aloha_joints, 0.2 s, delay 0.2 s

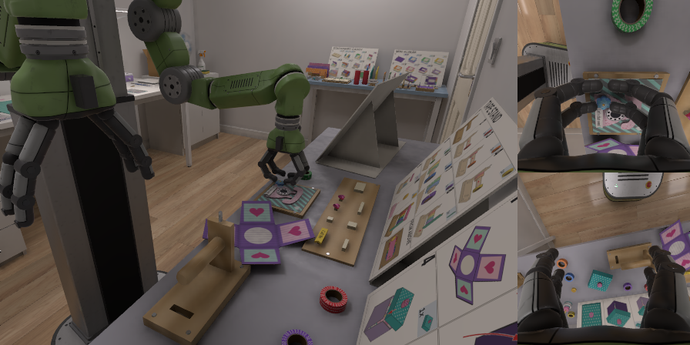R joints 6 -44 92 70 106 164 10, 397 -230 1006, 0 0 -100, 0 100 0, 126, tips 18 -74 147, 18 74 147, -18 74 147, -18 -74 147. L joints 13 -26 40 88 134 128 -49, 378 265 821, -1 0 -100, 99 16 -1, 5, tips 18 12 128, 18 -9 127, -18 -16 130, -18 17 130. Torso joints 766. Base. Camera 770 -382 1186, -54 74 -41, 80 60 3
[0.220, -0.456, 0.690, 1.541, 2.347, 2.227, -0.853, 0.04, 0.018, 0.012, 0.128, 0.018, -0.009, 0.127, -0.018, -0.016, 0.130, -0.018, 0.017, 0.130, 0.104, -0.773, 1.612, 1.222, 1.845, 2.863, 0.170, 1.00, 0.018, -0.074, 0.147, 0.018, 0.074, 0.147, -0.018, 0.074, 0.147, -0.018, -0.074, 0.147, 0.766, 0.000, 0.000, 0.000]

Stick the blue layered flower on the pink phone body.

[0.223, -0.448, 0.667, 1.535, 2.369, 2.192, -0.834, 0.04, 0.018, 0.013, 0.128, 0.018, -0.010, 0.127, -0.018, -0.010, 0.127, -0.018, 0.010, 0.127, 0.104, -0.773, 1.612, 1.221, 1.845, 2.863, 0.170, 1.00, 0.018, -0.074, 0.147, 0.018, 0.074, 0.147, -0.018, 0.074, 0.147, -0.018, -0.074, 0.147, 0.766, 0.000, 0.000, 0.000]
